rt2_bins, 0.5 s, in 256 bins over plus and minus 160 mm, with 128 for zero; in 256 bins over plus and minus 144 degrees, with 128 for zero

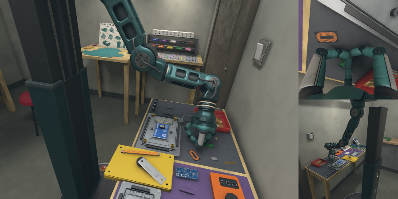R 478 -32 845, 0 0 -100, 5 100 0, 7, tips 0 -5 134, 14 8 137, -13 7 137. Base. Camera 360 -562 1305, -15 87 -48, 98 20 6

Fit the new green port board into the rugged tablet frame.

0 97 118 156 128 128 128 255 128 128 128 128 128 128 128 128 128 128 128 128
